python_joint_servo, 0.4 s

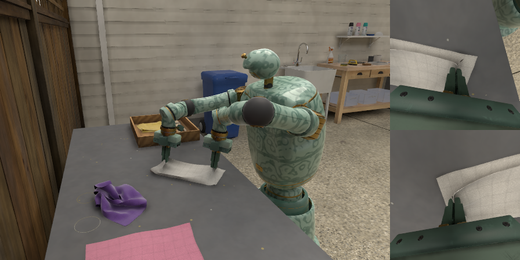R joints 97 17 -74 83 112 -120 57, 610 -62 36, 14 0 -99, -73 68 -10, 2. L joints 129 23 -110 127 115 -84 172, 428 65 37, 14 -1 -99, -72 69 -11, 2. Torso joints 164. Base. Camera 850 1027 563, -31 -89 -33, -94 33 0
right.servo_j([1.692, 0.294, -1.295, 1.457, 1.961, -2.102, 0.988])
right.gripper.move(0.002)
left.servo_j([2.248, 0.405, -1.920, 2.208, 2.012, -1.463, 3.001])
left.gripper.move(0.002)
torso.move(0.164)
base.move(0.000, 0.000, 0.000)

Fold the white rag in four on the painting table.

right.servo_j([1.691, 0.299, -1.296, 1.456, 1.971, -2.105, 0.986])
right.gripper.move(0.003)
left.servo_j([2.248, 0.394, -1.922, 2.203, 2.020, -1.466, 3.000])
left.gripper.move(0.003)
